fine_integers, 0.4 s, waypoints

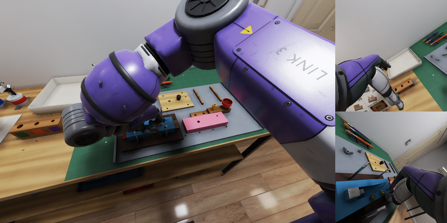R 419 -40 77, -6 -41 -91, 59 -75 30, 3, tips 15 34 123, 16 60 125, 6 44 73, -10 40 65. L 477 353 327, 0 0 -100, -100 0 0, 96, tips 15 12 123, 21 -106 124, 4 -106 125, -13 -107 122. Base. Head -14 48. Camera 176 -19 426, 65 -16 -74, -24 -97 0
41921,-4032,7709,26104,8383,-2611,319,1540,3372,12341,1565,6017,12461,647,4365,7346,-997,4034,6532,47701,35265,32670,22212,-22187,-22,9600,1508,1203,12308,2107,-10568,12423,401,-10622,12529,-1251,-10689,12155,0,0,0,-2441,8370

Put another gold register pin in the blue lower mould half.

41680,-4127,7538,25975,8159,-1268,728,1470,3083,12449,1504,6278,12570,645,4373,7424,-1002,4037,6609,47707,35276,32771,22218,-22199,-1,9600,1508,1203,12308,2107,-10568,12423,401,-10622,12529,-1251,-10689,12155,4,1,0,-2437,8368
